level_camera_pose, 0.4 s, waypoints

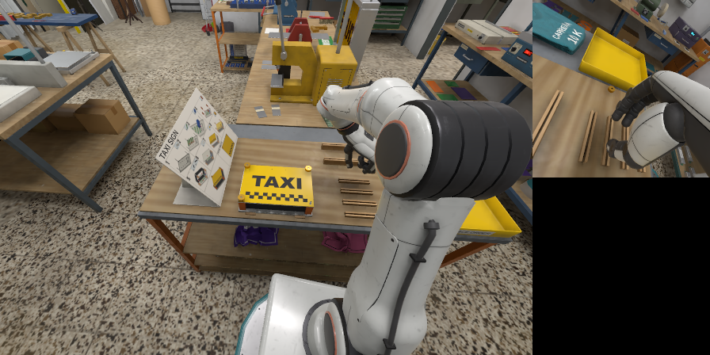R 348 570 520, 6 100 3, 95 -5 -32, 34, tips 21 39 176, 34 94 178, 9 95 178, -14 57 94, -30 55 84. Base. Head 11 51. Camera 708, 0 78 63, 100 0 0
R587642380506600503595495468034t500500500i500500500m500500500r500500500l500500500 B500500500 E500500

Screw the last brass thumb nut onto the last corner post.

R601643377505600506599494510034l500501500
